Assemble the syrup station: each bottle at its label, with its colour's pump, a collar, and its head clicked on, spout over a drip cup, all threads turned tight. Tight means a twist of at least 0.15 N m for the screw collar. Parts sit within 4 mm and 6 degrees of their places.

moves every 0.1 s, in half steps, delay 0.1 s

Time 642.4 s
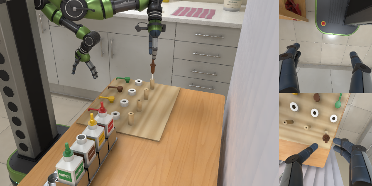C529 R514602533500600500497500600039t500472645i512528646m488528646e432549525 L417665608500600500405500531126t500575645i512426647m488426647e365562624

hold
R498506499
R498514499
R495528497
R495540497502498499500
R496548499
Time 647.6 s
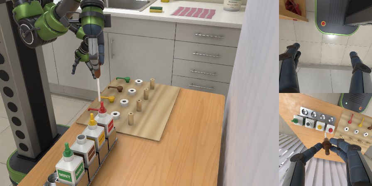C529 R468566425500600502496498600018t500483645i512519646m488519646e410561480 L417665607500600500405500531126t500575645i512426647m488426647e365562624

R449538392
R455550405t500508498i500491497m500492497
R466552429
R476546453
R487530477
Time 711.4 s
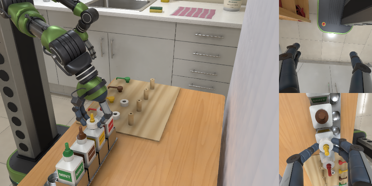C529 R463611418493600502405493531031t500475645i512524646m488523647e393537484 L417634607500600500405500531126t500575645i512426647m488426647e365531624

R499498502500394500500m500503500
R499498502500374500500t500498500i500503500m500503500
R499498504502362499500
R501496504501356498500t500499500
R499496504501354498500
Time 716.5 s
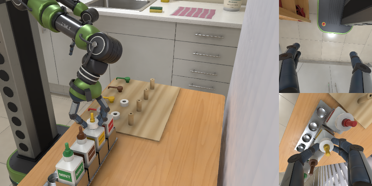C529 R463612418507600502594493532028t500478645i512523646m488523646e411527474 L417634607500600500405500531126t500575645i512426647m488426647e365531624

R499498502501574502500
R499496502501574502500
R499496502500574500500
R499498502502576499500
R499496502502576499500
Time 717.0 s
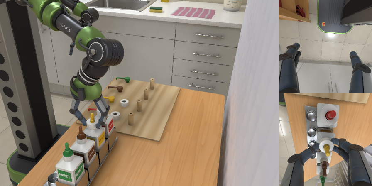C529 R463612418507600498598493481028t500478645i512522646m488523646e415523468 L417634607500600500405500531126t500575645i512426647m488426647e365531624

R499496502500574500500
R499498502500498500500
hold
hold
R498498501
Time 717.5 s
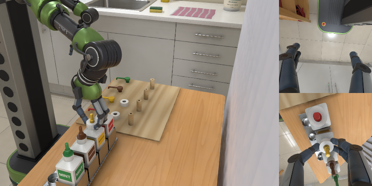C529 R463612418506600497590493458027t500478645i512521646m488523646e416521466 L417634607500600500405500531126t500575645i512426647m488426647e365531624

hold
Rt500513496i500492497m500488496
R498496501500498500500t500506499i500496499m500495499
R498494501500496500500t500499500i500501500m500501500
R498494501500494500500t500498500i500502500m500502500
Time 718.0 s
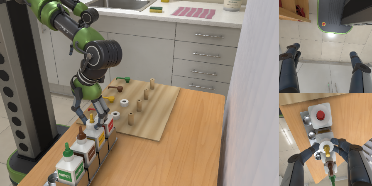C529 R463612418506600497592493463028t500477645i512522646m488524647e416521466 L417634607500600500405500531126t500575645i512426647m488426647e365531624

R499496502500490500500t500497500i500503500m500503500
R499498502500480500500t500497500i500504500m500504500
R499498502500468500500t500494500i500506500m500505500
R498498501500448500500m500503500
R498498501500428500500
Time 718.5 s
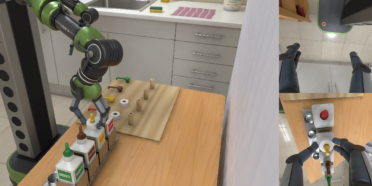C529 R463611418507600498597493475039t500472645i512527646m488529647e416522467 L417634607500600500405500531126t500575645i512426647m488426647e365531624

R498498501500418500500
R498498499500422500500
R498498501498426501500
R500496500498428499500
R498488501498442501500
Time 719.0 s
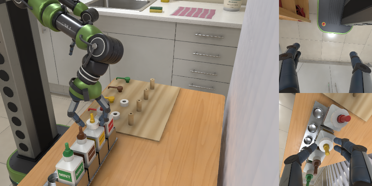C529 R463611418507600502596493527043t500469645i512529646m488530647e413526472 L417634607500600500405500531126t500575645i512426647m488426647e365531624

R498472501
R501452512498478501500
R505434530498480499500
R511434551498474499500
R513444567498466501500
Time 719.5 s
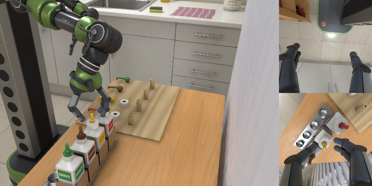C529 R463604420506600503586493550043t500469645i512529646m488530647e408530478 L417634607500600500405500531126t500575645i512426647m488426647e365531624

R517464578498460501500
R519484586498456501500
R521498592496452501500
R521506594496452501500
R521516594496450501500
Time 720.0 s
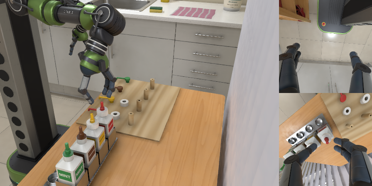C529 R467599436505600502568495573043t500469645i512529646m488530647e402535488 L417634608500600500405500531126t500575645i512426647m488426647e365531624

R521530592498452501500
R521544592498450501500
R521554594498450501500
R521558594498450501500
R521560594498450501500
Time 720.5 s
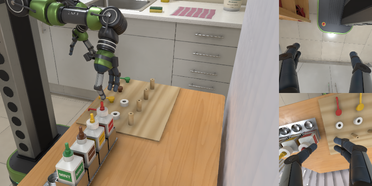C529 R472606454503600501539498592043t500469645i512529646m488530647e397538497 L417634608500600500405500531126t500575645i512426647m488426647e365531624

R521560594498450501500
R521560594498450501500
R519560594500450500500
R521558594500450500500
R521558594500450500500
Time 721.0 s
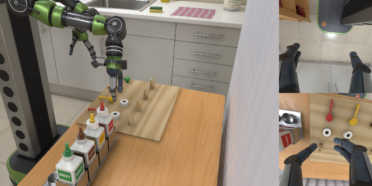C529 R477618473501600501505499600043t500469645i512529646m488530647e395539502 L417634608500600500405500531126t500575645i512426647m488426647e365531624

R521558594500450500500
R520558590500452500500
R519554586500454500500
R515546573500462500500
R512534555500472500500
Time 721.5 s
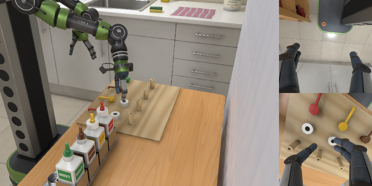C529 R481630491500600500472500596043t500469645i512529646m488530647e397538506 L417634608500600500405500531126t500575645i512426647m488426647e365531624

R506520534500482500500
hold
R500502506
hold
hold
hold
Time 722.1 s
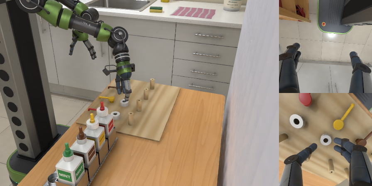C529 R483634497500600500462500592043t500469645i512529646m488530647e400538508 L417634608500600500405500531126t500575645i512426647m488426647e365531624

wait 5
R499500498
hold
hold
hold
R498506499
R498516499
R498530499
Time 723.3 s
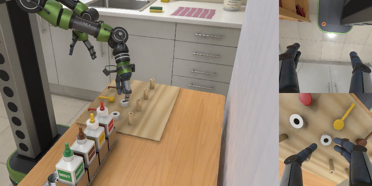C529 R483634497500600500462500592043t500469645i512529646m488530647e400538508 L417634608500600500405500531126t500575645i512426647m488426647e365531624

R500540500
R498540501
R498532501
R498520501
R498510501501502498500
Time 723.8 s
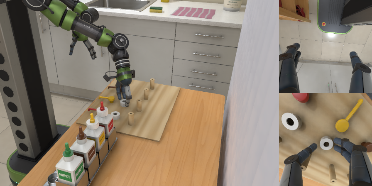C529 R483641497500600500462500592043t500469645i512529646m488530647e406536508 L417634608500600500405500531126t500575645i512426647m488426647e365531624

hold
hold
R498498499500500500500
hold
hold
hold
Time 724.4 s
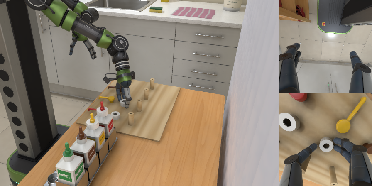C529 R483643497500600500463500593043t500469645i512529646m488530647e407535508 L417634608500600500405500531126t500575645i512426647m488426647e365531624

R498500501t500505500i500495500m500495500
R498502501
Rt500505500m500495500
Rt500505500i500496500m500495500
Rt500505500i500496500m500495500
R499496498i500496500
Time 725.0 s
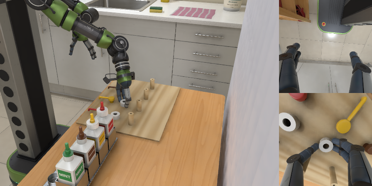C529 R483643497500600500462500593031t500475645i512524646m488524647e407535508 L417634608500600500405500531126t500575645i512426647m488426647e365531624

R499486496t500504499i500498500m500497499
R497472490t500508497i500494498m500493497
R492450473500496500500t500513495i500491497m500490496
R488432451500494500500t500512496
R480422427500490500500t500512496i500490497m500489497
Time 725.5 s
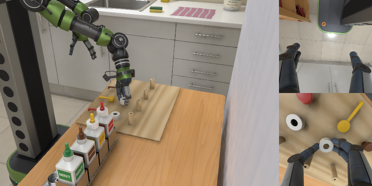C529 R483638494500600500462500592028t500478645i512523646m488523646e403537507 L417634608500600500405500531126t500575645i512426647m488426647e365531624

R477418407500488500500
R475420395500486500500
R474420391501486502500
R473422389501484502500
R473422389501484502500
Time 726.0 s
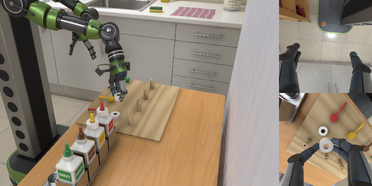C529 R478622475500600501454499589028t500478645i512523646m488523646e390540503 L417634608500600500405500531126t500575645i512426647m488426647e365531624

R475422388500484500500
R475422388500486500500
R475422388500486500500
R475424388500486500500
R475430393500486500500
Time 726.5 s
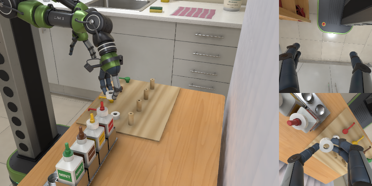C529 R474606453499600502445498583028t500478645i512523646m488523646e385541500 L417634608500600500405500531126t500575645i512426647m488426647e365531624

R476440399500486500500
R480456418500488500500
R486470439
R492484465
R495492483498498501500
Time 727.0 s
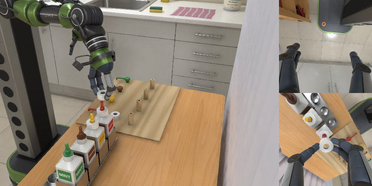C529 R470597435499600503438497579028t500478645i512523646m488523646e387540496 L417634607500600500405500531126t500575645i512426647m488426647e365531624

hold
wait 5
R499498502
hold
hold
B500496500
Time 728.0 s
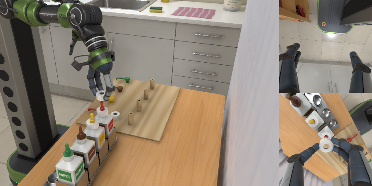C529 R470596434499600502438498578028t500478645i512523646m488523646e388540495 L417634607500600500405500531126t500575645i512426647m488426647e365531624

B500486500
B500472500
R496502493502500499500 B499459500
B499451500
B499448500
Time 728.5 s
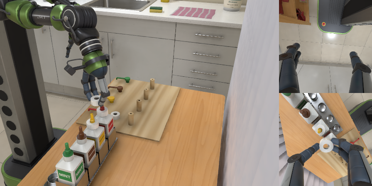C529 R466596422499600502438498578028t500478645i512523646m488523646e384540485 L413635596500600500405500531126t500575645i512426647m488426647e362531614

B499451500
B499459500
B500472500
R502494514 B500487500
hold
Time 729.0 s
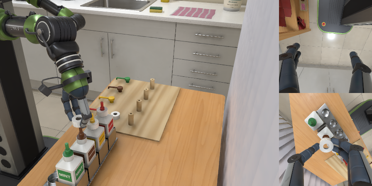C529 R458597401499600503438497578028t500478645i512523646m488523646e377540463 L405634574500600501405500531126t500575645i512426647m488426647e354531591

hold
hold
hold
hold
hold
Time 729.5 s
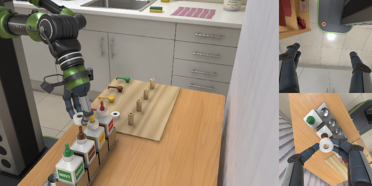C529 R458596402499600502438498578028t500478645i512523646m488523646e376540463 L406635575500600500405500531126t500575645i512426647m488426647e354531591

hold
hold
hold
hold
hold
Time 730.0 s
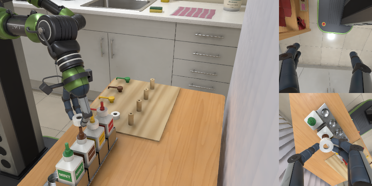C529 R458596401499600502438498578028t500478645i512523646m488523646e376540462 L405634575500600500405500531126t500575645i512426647m488426647e354531591

hold
hold
hold
R498510501
R498522501499500502500
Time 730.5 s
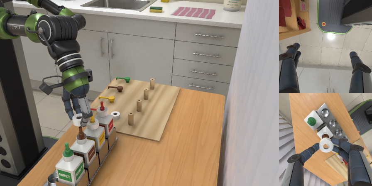C529 R458596401499600502438498578028t500478645i512523646m488523646e376540462 L405634575500600500405500531126t500575645i512426647m488426647e354531591

R498540499
R499552498497500505500
R499552498
R498544501t500511497i500489496
R498530501
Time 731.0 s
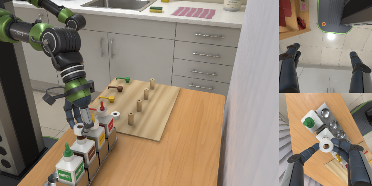C529 R458604401496600501438497578028t500478645i512523646m488523646e378540462 L405634575500600500405500531126t500575645i512426647m488426647e354531591

R498520501
R498512499
R498508499
R498506499
R498508499
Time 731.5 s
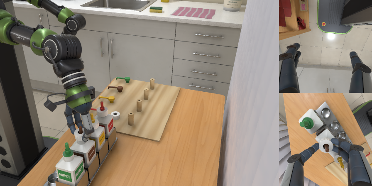C529 R458608401496600501438497578028t500477645i512522646m488522646e378540461 L405634575500600500405500531126t500575645i512426647m488426647e354531591

hold
R496508501
hold
hold
R499500502
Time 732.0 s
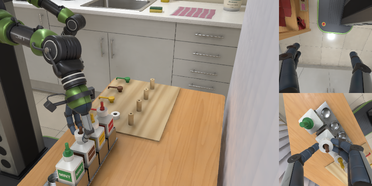C529 R458609401496600501438497578027t500477645i512522645m488522646e378539461 L405634575500600500405500531126t500575645i512426647m488426647e354531591

R499494502
R499490504
R499486504
R499486504
hold
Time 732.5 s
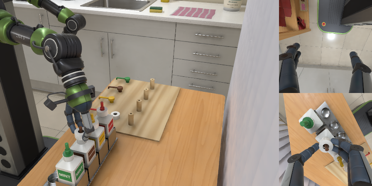C529 R458608401496600501438497578028t500477645i512522645m488522646e378540462 L405634575500600500405500531126t500575645i512426647m488426647e354531591

hold
Ri500491498m500491498
R498498501
hold
hold
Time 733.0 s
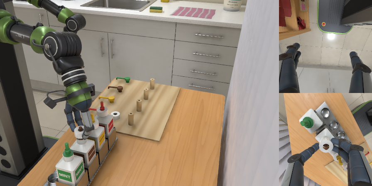C529 R458607401496600501438497578028t500477645i512522646m488522647e378540462 L405634575500600500405500531126t500575645i512426647m488426647e354531591

hold
R498500501499500498500
R498502501
R497502503497500497500
R497504503
R499506502
R498506501498500499500
